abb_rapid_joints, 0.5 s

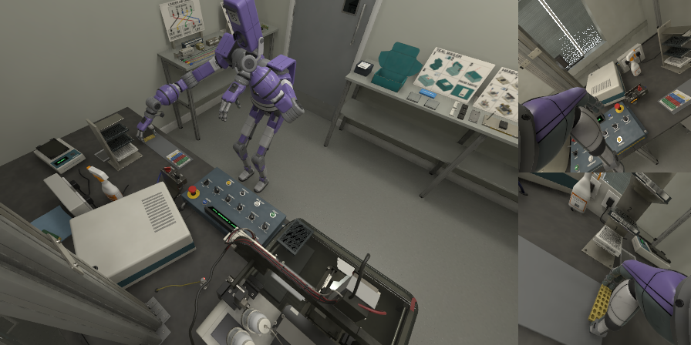R joints 75 37 -43 53 49 -46 9, 667 -363 781, 1 0 -100, 100 -5 1, 69, tips 15 5 125, 24 89 126, 6 89 125, -10 40 64. L joints 111 51 -42 116 71 -110 50, 485 217 1179, 0 0 -100, -100 0 0, 96, tips 15 12 123, 21 -106 124, 4 -106 125, -13 -107 122. Torso joints 418. Base. Camera 1138 894 1855, -52 -38 -77, -64 76 5
T_ROB_R: MoveAbsJ [75.2,37.4,-42.9,52.6,48.8,-46.4,8.7], vmax, fine, tool0;
T_ROB_R: g_MoveTo 68.9;
T_ROB_R: Set_thumb [14.8,5.2,124.8];
T_ROB_R: Set_index [23.8,88.8,125.7];
T_ROB_R: Set_middle [6.1,89.4,125.4];
T_ROB_R: Set_ring [-9.8,40.5,63.9];
T_ROB_L: MoveAbsJ [111.5,51.3,-42.4,115.6,71.2,-110.4,50.0], vmax, fine, tool0;
T_ROB_L: g_MoveTo 96.0;
T_ROB_L: Set_thumb [15.1,12.0,123.1];
T_ROB_L: Set_index [21.1,-105.7,124.2];
T_ROB_L: Set_middle [4.0,-106.2,125.3];
T_ROB_L: Set_ring [-12.5,-106.9,121.5];
Set_torso [418.2];
Set_base [0.0,0.0,0.0];

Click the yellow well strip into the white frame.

T_ROB_R: MoveAbsJ [75.2,38.9,-42.8,59.1,46.4,-50.6,13.6], vmax, fine, tool0;
T_ROB_R: g_MoveTo 53.2;
T_ROB_R: Set_thumb [15.7,24.5,123.5];
T_ROB_R: Set_index [23.5,78.6,125.6];
T_ROB_R: Set_middle [6.1,81.0,124.2];
T_ROB_R: Set_ring [-9.8,40.5,58.1];
T_ROB_L: MoveAbsJ [111.4,51.3,-42.4,115.6,71.2,-110.4,49.9], vmax, fine, tool0;
